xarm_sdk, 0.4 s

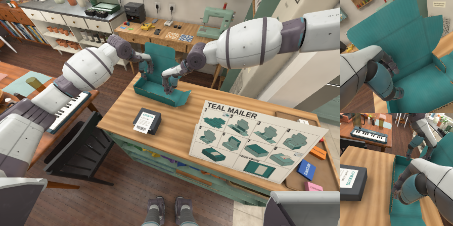R 604 5 133, -22 9 -97, 63 77 -7, 0, tips 19 54 151, 29 64 154, 5 60 152. L 770 142 123, -5 -9 -99, -90 43 0, 43, tips 21 -23 153, 30 -87 155, 6 -87 154. Base. Head 0 56. Camera 112 1 647, 56 0 -83, 0 -100 0
right.set_servo_cartesian([604.2, 5.4, 133.3, -175.9, -12.9, 139.7])
right.set_gripper_position(0)
right.move_thumb(19.2, 54.3, 151.5)
right.move_index(29.1, 63.9, 154.4)
right.move_middle(5.1, 60.4, 152.3)
left.set_servo_cartesian([770.0, 142.3, 123.5, 179.9, -6.0, -115.7])
left.set_gripper_position(307)
left.move_thumb(21.5, -23.5, 153.4)
left.move_index(29.8, -87.1, 154.6)
left.move_middle(6.0, -86.7, 154.5)
base.move(0.0, 0.0, 0.0)
head.move(0.0, 56.0)

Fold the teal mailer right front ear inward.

right.set_servo_cartesian([584.5, -6.2, 116.5, -171.6, -17.4, 154.2])
right.move_thumb(25.7, 83.0, 137.9)
right.move_index(28.8, 41.8, 143.6)
right.move_middle(6.5, 53.9, 148.6)
left.set_servo_cartesian([769.5, 141.4, 123.5, 179.9, -6.1, -115.7])
left.set_gripper_position(265)
left.move_thumb(21.2, -29.4, 153.4)
left.move_index(29.8, -87.0, 154.5)
left.move_middle(6.0, -86.9, 154.5)
base.move(-0.2, 0.1, 0.0)
head.move(0.0, 55.9)
